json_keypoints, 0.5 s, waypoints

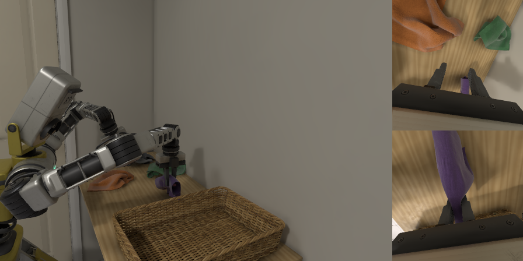R 527 -88 103, 0 0 -100, 100 6 0, 17. L 387 151 161, 42 2 -91, 90 6 42, 48. Base. Camera 181 -1028 532, 43 88 -21, 90 -43 4
{"right": {"points": [527.1, -87.9, 222.6, 509.0, -89.5, 102.6, 545.5, -87.3, 102.6]}, "left": {"points": [336.1, 148.5, 269.5, 417.8, 152.6, 175.4, 356.1, 148.7, 146.4]}, "base": [0.0, 0.0, 0.000]}

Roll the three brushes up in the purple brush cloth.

{"right": {"points": [552.7, -88.8, 211.5, 537.1, -89.3, 91.3, 570.1, -87.3, 91.6]}, "left": {"points": [336.1, 148.4, 269.4, 418.0, 152.6, 175.3, 356.3, 148.6, 146.3]}}
